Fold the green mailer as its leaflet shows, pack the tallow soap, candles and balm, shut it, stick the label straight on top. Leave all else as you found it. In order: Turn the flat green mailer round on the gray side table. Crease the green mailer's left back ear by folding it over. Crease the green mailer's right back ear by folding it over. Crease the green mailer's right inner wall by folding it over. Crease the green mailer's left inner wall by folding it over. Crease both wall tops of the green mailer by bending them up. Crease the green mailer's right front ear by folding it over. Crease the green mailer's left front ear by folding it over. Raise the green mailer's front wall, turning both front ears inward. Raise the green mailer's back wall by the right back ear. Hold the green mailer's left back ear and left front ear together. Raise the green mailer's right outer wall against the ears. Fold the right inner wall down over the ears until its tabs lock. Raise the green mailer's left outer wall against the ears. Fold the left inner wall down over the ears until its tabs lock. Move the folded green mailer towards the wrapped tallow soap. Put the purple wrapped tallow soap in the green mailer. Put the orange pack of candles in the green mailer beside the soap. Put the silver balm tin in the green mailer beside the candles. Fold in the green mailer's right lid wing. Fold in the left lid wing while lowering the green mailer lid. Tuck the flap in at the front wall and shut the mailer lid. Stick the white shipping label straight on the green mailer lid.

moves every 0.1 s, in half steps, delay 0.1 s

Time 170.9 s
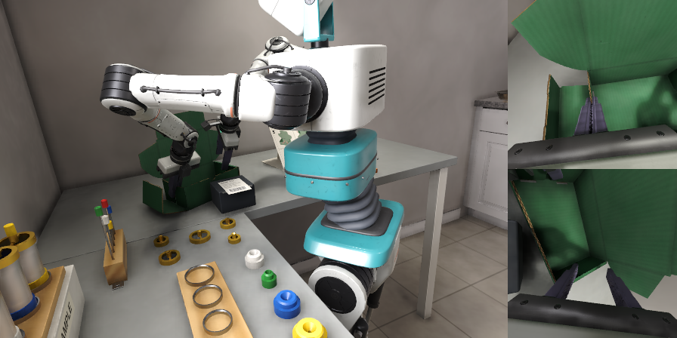C519 R464587540475582551476443579069e526493552 L423602502463584539572500569002e438508411

R502492503482532502471
R502492503482530502500
R502492503481530500500
R502492503481530500500
R503494505482530502500
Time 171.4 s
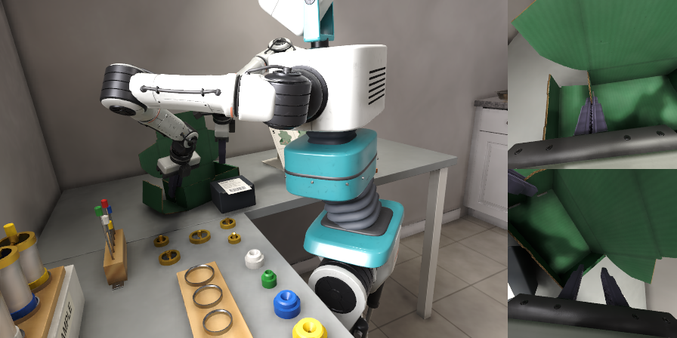C519 R466584540487590541502458591040e528494555 L423602502463584539572500569002e438508411

R504494507482530502500
R503496508482530502500
R502502506482530502500
R502510506482530502500
R501512502482530502500
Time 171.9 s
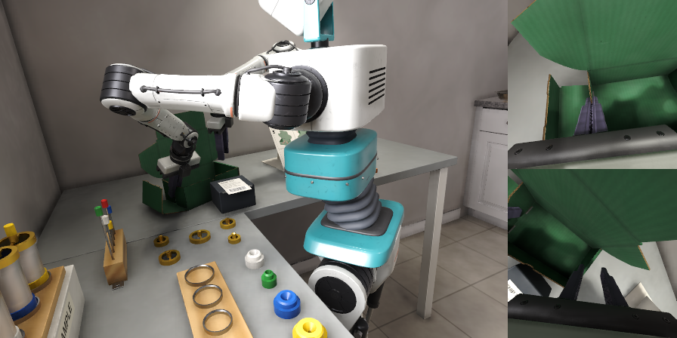C519 R467583542496596526533476592040e532497560 L423603502463584539572500569002e438508411

R500514500482530502500
R499516498481532500500
R500518496481532500500
R498516494482530502500
R498518497482528502500
